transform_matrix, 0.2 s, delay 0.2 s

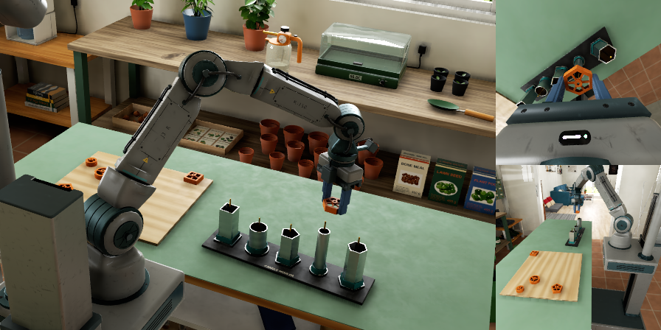R 433 -401 218, 0 1 -100, -53 -85 0, 50. Base. Camera -868 -679 1047, 81 32 -49, 40 -91 6
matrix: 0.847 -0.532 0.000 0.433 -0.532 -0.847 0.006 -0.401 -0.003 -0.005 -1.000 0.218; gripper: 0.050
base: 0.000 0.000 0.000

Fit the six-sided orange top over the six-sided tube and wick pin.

matrix: 0.839 -0.544 -0.001 0.412 -0.544 -0.839 -0.001 -0.473 0.000 0.002 -1.000 0.196; gripper: 0.040
base: 0.000 0.000 -0.001
